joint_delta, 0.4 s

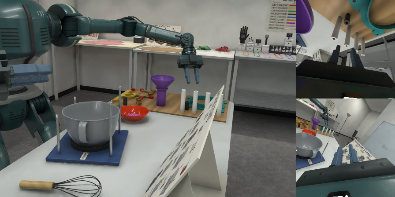R joints 69 57 -69 75 -12 61 -134, 569 -218 307, 24 97 -1, 69 -16 71, 20. L joints 91 77 -103 57 -48 65 -71, 501 570 151, 45 -39 -80, 64 77 -1, 33. Torso joints 345. Base. Camera 1096 -540 439, -58 76 -29, 79 62 4

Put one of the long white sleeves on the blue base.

R502500500500499500503500 L508485474478518496485500 T498
